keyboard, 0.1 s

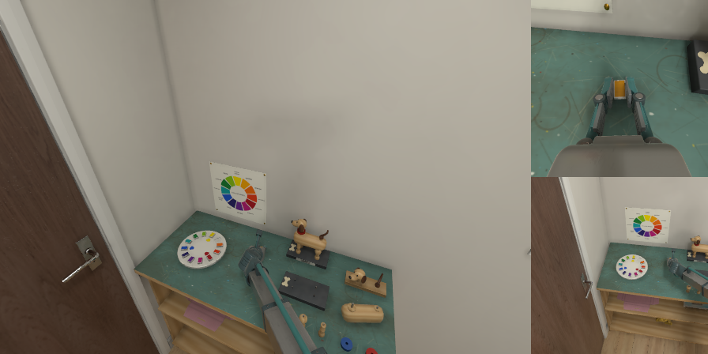R -20 870 794, 19 56 80, 97 0 -23, 19. Base. Camera 894, 0 51 86, 100 0 0

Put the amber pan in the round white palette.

> r4 x4
